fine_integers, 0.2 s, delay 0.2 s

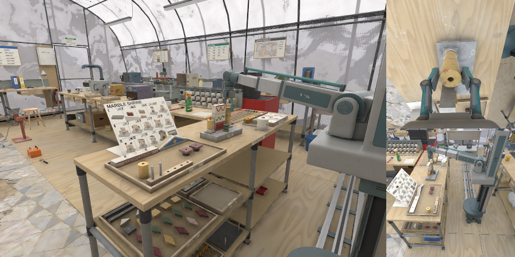R 752 -161 1029, 0 0 -100, -100 8 0, 52. Base. Camera -16 1086 1294, 64 -72 -27, -75 -66 0
75152,-16070,102908,21327,-23051,7,5157,0,0,0

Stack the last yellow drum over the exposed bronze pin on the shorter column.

75137,-16068,104712,21330,-23053,7,5159,-1,-2,1
